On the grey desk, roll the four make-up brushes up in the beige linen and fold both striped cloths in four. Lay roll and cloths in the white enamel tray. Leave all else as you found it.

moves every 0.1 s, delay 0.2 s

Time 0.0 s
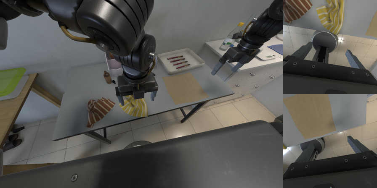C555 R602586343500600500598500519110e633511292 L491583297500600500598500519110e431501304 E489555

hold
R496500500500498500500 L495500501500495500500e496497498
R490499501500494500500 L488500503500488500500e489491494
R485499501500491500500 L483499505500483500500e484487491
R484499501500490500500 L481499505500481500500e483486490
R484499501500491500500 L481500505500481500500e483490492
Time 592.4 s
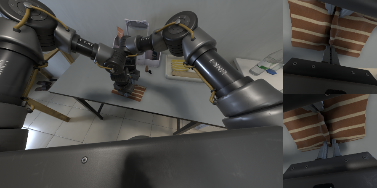C558 R477638356498600495407500535016e527541332 L470638332502600505594500465003e421530323 E495558

R501503500500500500495
hold
R501503500
hold
R501503500500500500497
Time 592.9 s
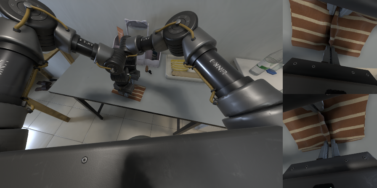C558 R477638356498600495406499535011e528541332 L470638332502600505594500465003e421530323 E495558

hold
R502503500
hold
R501503500499500499497
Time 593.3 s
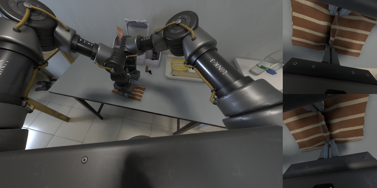C558 R477638356498600495406499535007e528541332 L470638332502600505594500465003e421530323 E495558

R501503500
R501503500500500500500
hold
hold
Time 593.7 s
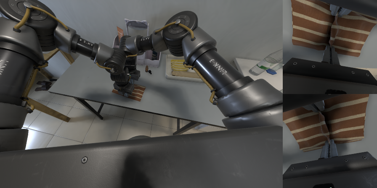C558 R477638356498600495406500535004e528541332 L470638332502600505594500465003e421530323 E495558

hold
R502503500
hold
hold
hold
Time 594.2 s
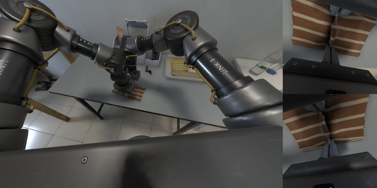C558 R478638356498600495406499535004e528541332 L470638332502600505594500465003e421530323 E495558

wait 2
R501498500 L500498500
R501494500 L500493500e496498499
R500490500e500489499 L500490500e494499499
R500487500 L499488499e493499499
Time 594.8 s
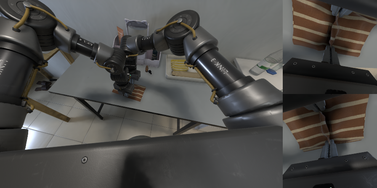C558 R478637355498600495406500535004e529540332 L470637332502600505594500465003e421530323 E495558

R500486500 L499487499
R500487500 L500487500
R500487500 L501487500
R500487500 L501487500
